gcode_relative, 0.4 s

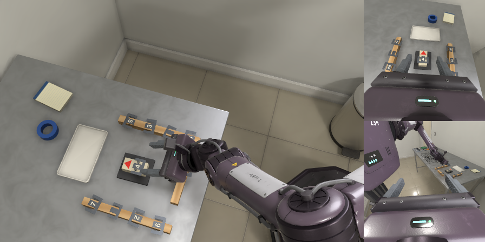R 340 -83 411, -27 94 -22, 96 29 5, 110. L 454 599 134, 62 50 -61, 63 -78 0, 66. Camera 130 712 1043, 36 -24 -90, -58 -81 -1

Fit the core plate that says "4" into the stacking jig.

M2
